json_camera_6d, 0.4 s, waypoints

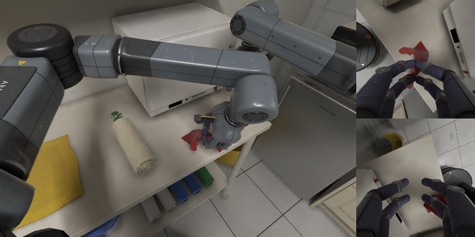R 229 -108 710, 0 68 73, 18 72 -67, 29, tips 22 -24 176, 22 24 176, -22 24 176, -22 -24 176. L 110 56 612, -16 34 92, 5 -93 36, 0, tips 22 9 175, 22 -9 175, -22 -10 177, -22 8 175. Head 14 47. Camera 601, 0 -68 -73
{"right": {"position": [0.229, -0.108, 0.710], "rotation": [0.983, -0.132, 0.128, 0.184, 0.719, -0.670], "gripper": 0.029, "thumb": [0.022, -0.024, 0.176], "index": [0.022, 0.024, 0.176], "middle": [-0.022, 0.024, 0.176], "ring": [-0.022, -0.024, 0.176]}, "left": {"position": [0.110, 0.056, 0.612], "rotation": [-0.985, -0.100, -0.138, 0.045, -0.933, 0.356], "gripper": 0.000, "thumb": [0.022, 0.009, 0.175], "index": [0.022, -0.009, 0.175], "middle": [-0.022, -0.010, 0.177], "ring": [-0.022, 0.008, 0.175]}, "head": [0.249, 0.821]}

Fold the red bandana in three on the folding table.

{"right": {"position": [0.229, -0.108, 0.710], "rotation": [0.983, -0.131, 0.128, 0.184, 0.719, -0.670], "gripper": 0.029, "thumb": [0.022, -0.025, 0.176], "index": [0.022, 0.024, 0.176], "middle": [-0.022, 0.024, 0.176], "ring": [-0.022, -0.024, 0.176]}, "left": {"position": [0.120, 0.072, 0.582], "rotation": [-0.842, -0.507, 0.183, 0.526, -0.702, 0.480], "gripper": 0.000, "thumb": [0.022, -0.012, 0.163], "index": [0.022, 0.022, 0.157], "middle": [-0.022, 0.024, 0.157], "ring": [-0.022, -0.022, 0.158]}, "head": [0.249, 0.821]}
